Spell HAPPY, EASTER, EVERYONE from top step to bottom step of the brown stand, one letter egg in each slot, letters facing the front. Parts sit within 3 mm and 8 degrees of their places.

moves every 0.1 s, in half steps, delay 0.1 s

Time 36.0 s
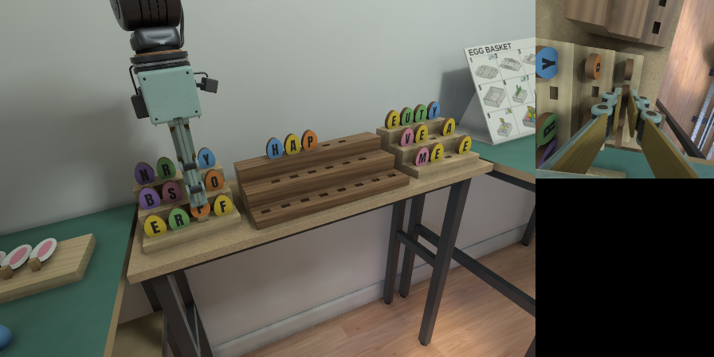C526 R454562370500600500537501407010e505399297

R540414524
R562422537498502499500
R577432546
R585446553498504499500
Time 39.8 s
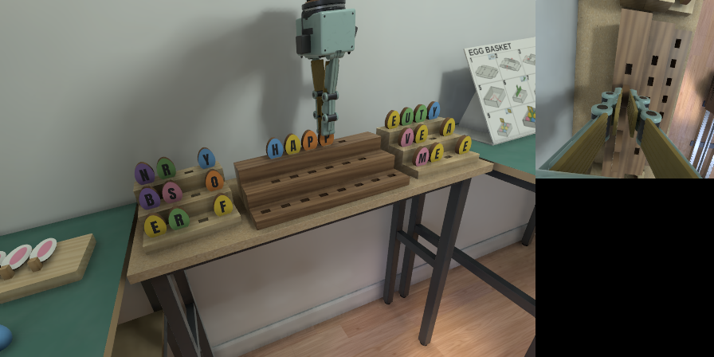C526 R530549415500600500532500405012e551400318

hold
hold
hold
hold
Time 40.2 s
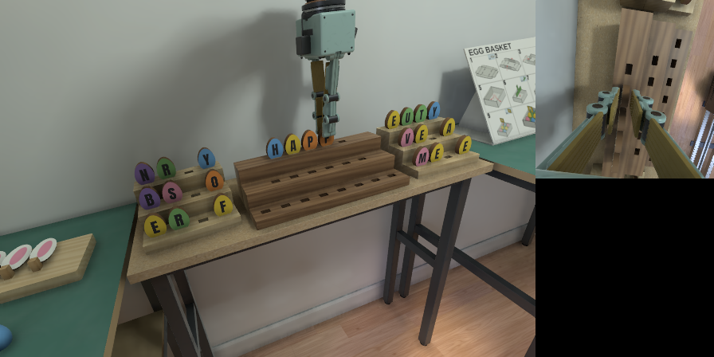C526 R530549415500600500532500405021e551400318

hold
R500498500
R500488500
R500474500
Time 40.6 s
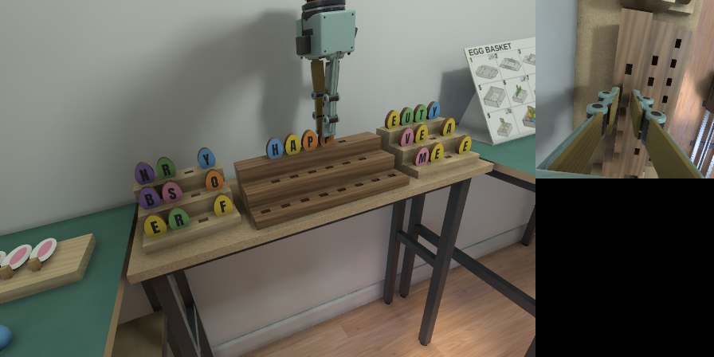C526 R530549415500600500532500405021e551400318

R496454500
R485440498
R457438493
R428450485
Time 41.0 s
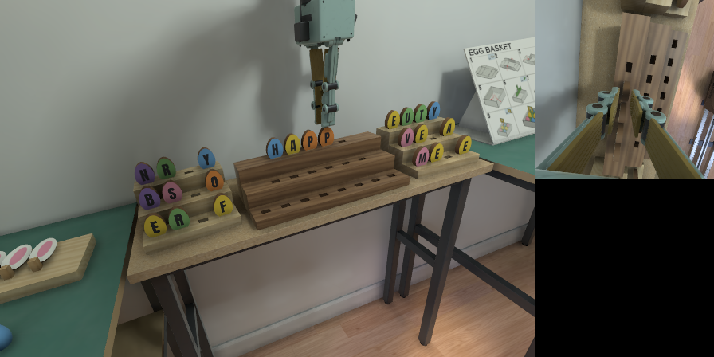C526 R528540415500600500532500405021e551396315

R403468479
R391476477500498500500
R385484478500496500500
R383492477500496500500
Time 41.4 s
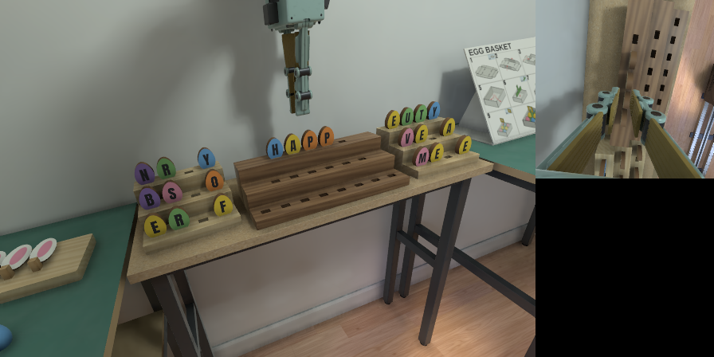C526 R511532411500600500532500405021e542393310

R382500476
R382502476499496502500
R384508475
R388512477499496502500
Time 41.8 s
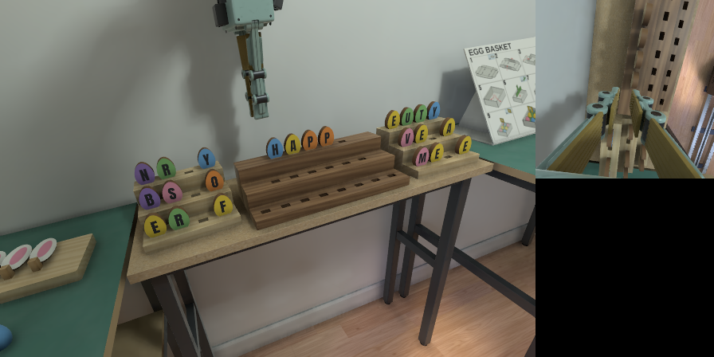C526 R486531406501600500534500406021e528396308

R392516478
R398520479501496503500
R417526483
R440524487
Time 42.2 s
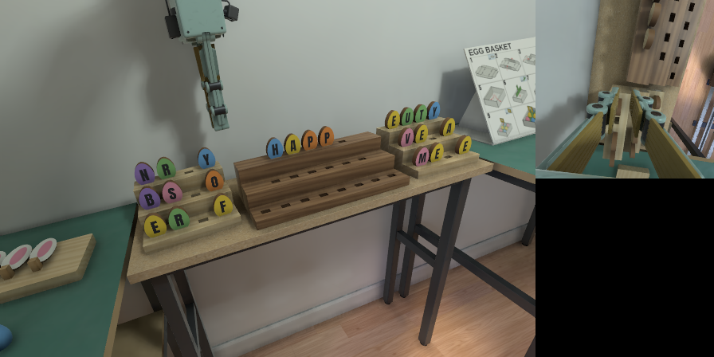C526 R464534401501600500536499407021e515403306

R465524493
R483522497
hold
hold
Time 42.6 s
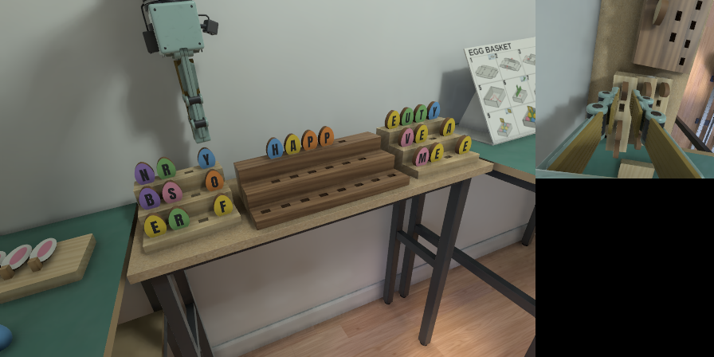C526 R455539399501600500537500407021e509407306

R500500500
hold
hold
R500508500
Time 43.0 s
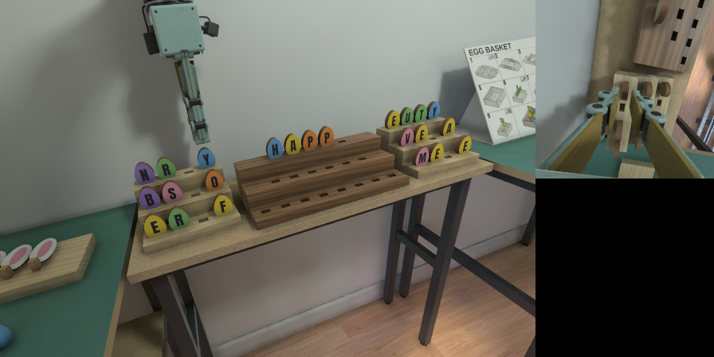C526 R455539399500600500537500407021e510407306

R500518500
R500534500
R500542500
R500536500
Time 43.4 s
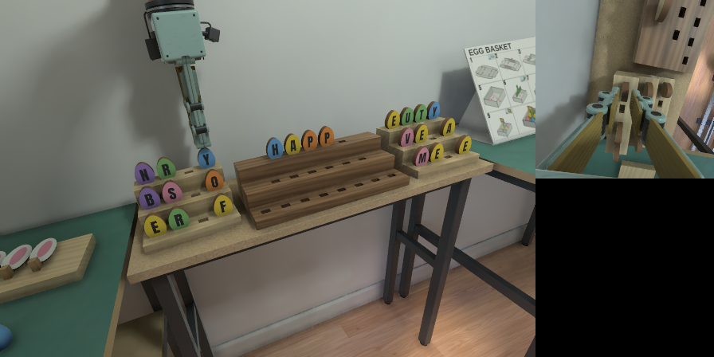C526 R455543399500600500537500407021e509408307

R500524500
R500508500
hold
hold
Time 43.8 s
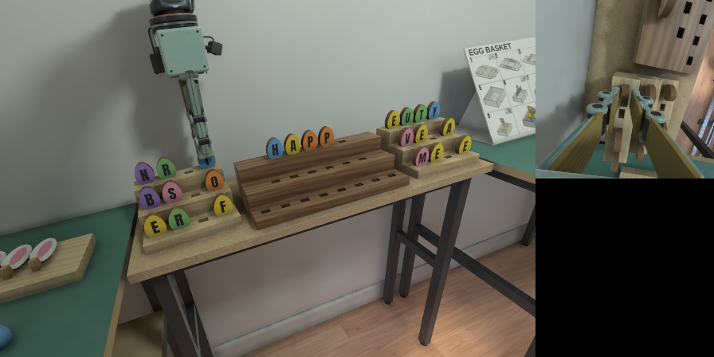C526 R455548399500600500537500407021e509411309

R500498500500500500479
hold
R500502500
hold
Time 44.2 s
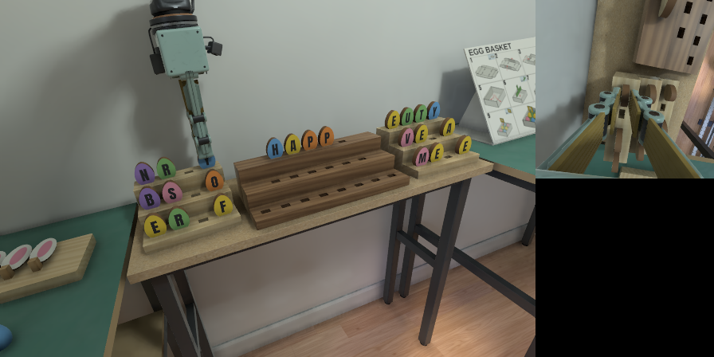C526 R455548399500600500537500407011e509411309

hold
hold
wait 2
R500490500
R502474501
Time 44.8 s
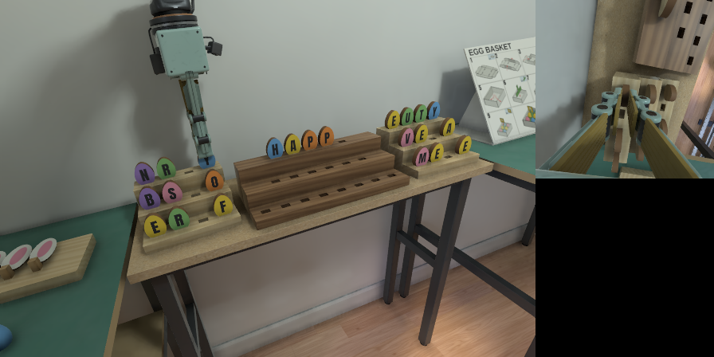C526 R455548399500600500537500407010e509411309

R506452501
R516440505
R543442509
R574448516
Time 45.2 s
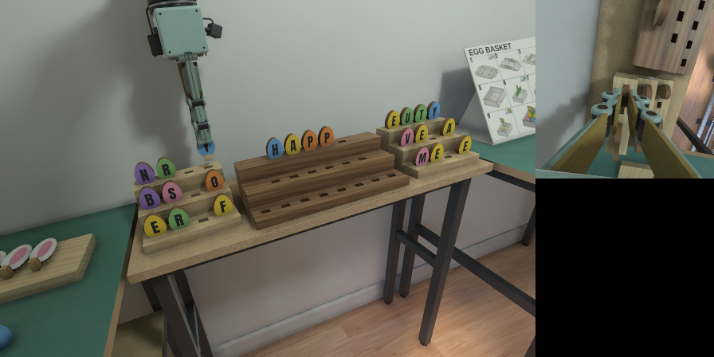C526 R457539400500600500537500407010e510407307

R599456522
R609464523497502501500
R613472525498504499500
R616478525
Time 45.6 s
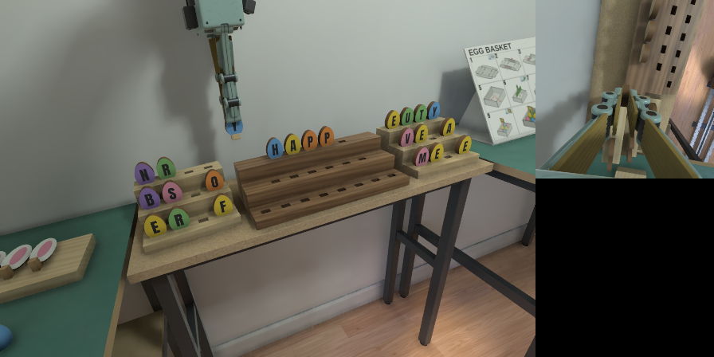C526 R477530404499600500536500407010e522398306

R616480525499502497500
R616484525499502497500
R615488526499504497500
R616492525
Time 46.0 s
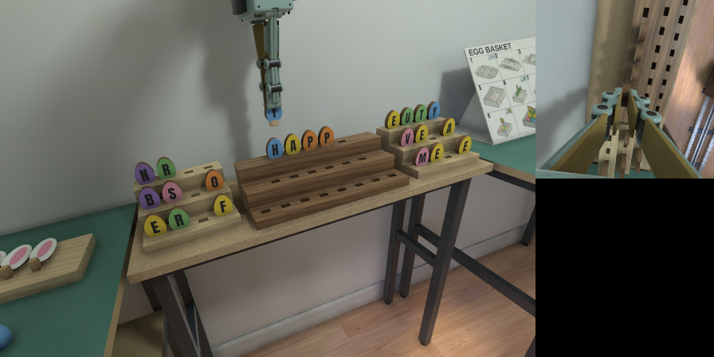C526 R501526410499600500534500406010e536393308

R616500525
R616506525499502497500
R611514524501504498500
R605524523
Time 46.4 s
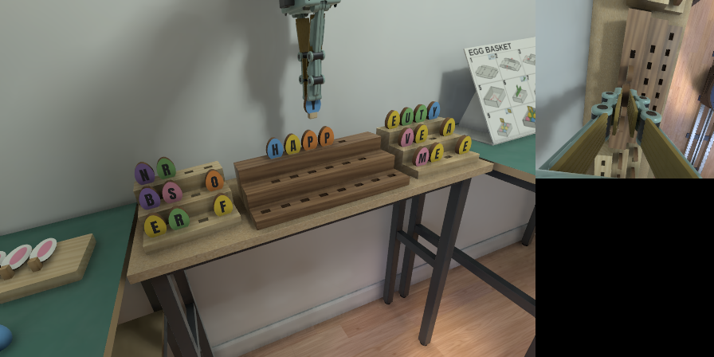C526 R525526415499600499533500406010e549392311

R585538518502502497500
R559550514
R528558507
R509558501
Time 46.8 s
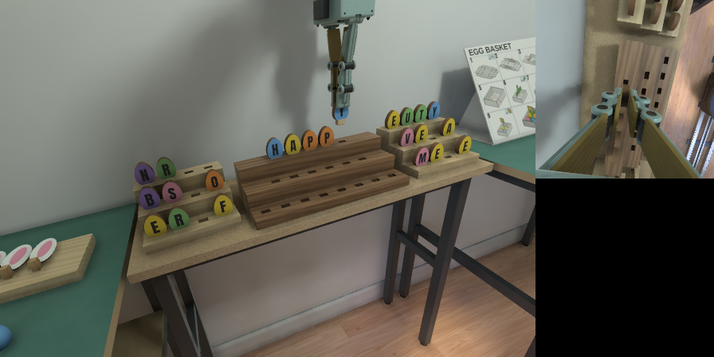C526 R541535419499600500532500405010e558394315

R498546499
R498530499
hold
R500502500
